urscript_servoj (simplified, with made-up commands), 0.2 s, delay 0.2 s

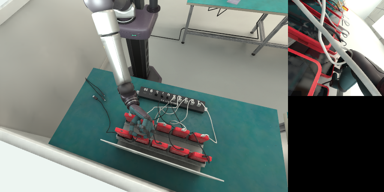R joints -13 63 10 85 -27 -57 -76, 726 300 201, 99 7 -9, -6 99 11, 13, tips 17 27 107, 17 68 107, 7 43 73, -10 40 65, -21 39 58. Torso joints 742. Base. Camera 796 372 754, -42 -18 -89, -28 96 -6
servoj([-0.2290, 1.0986, 0.1752, 1.4898, -0.4723, -0.9971, -1.3241])
rq_move(220)
set_thumb([0.017, 0.027, 0.107])
set_index([0.017, 0.068, 0.107])
set_middle([0.007, 0.043, 0.073])
set_ring([-0.010, 0.040, 0.065])
set_little([-0.021, 0.039, 0.058])
set_torso([0.742])
set_base([0.000, 0.000, 0.0000])

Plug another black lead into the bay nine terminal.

servoj([-0.2383, 1.0802, 0.1689, 1.4936, -0.4563, -0.9678, -1.3392])
rq_move(228)
set_thumb([0.017, 0.030, 0.106])
set_index([0.018, 0.064, 0.107])
set_middle([0.007, 0.043, 0.074])
set_ring([-0.010, 0.040, 0.066])
set_little([-0.021, 0.039, 0.059])
set_base([0.000, 0.000, 0.0004])
